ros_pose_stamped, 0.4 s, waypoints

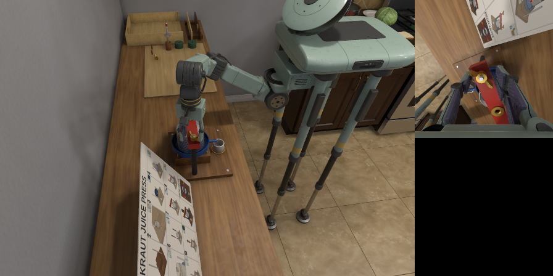R 652 326 237, 0 0 -100, 93 -37 0, 48. Base. Camera 706 1000 907, -11 -69 -71, -99 15 1
pose: {position: {x: 0.6522, y: 0.3261, z: 0.2375}, orientation: {x: 0.827, y: 0.562, z: 0.001, w: 0.001}}
gripper: {position: 0.0483}
base: {forward: 0.0000, left: 0.0000, turn_left: 0.000}

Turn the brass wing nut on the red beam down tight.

pose: {position: {x: 0.6915, y: 0.3424, z: 0.2369}, orientation: {x: 0.812, y: 0.583, z: 0.005, w: 0.001}}
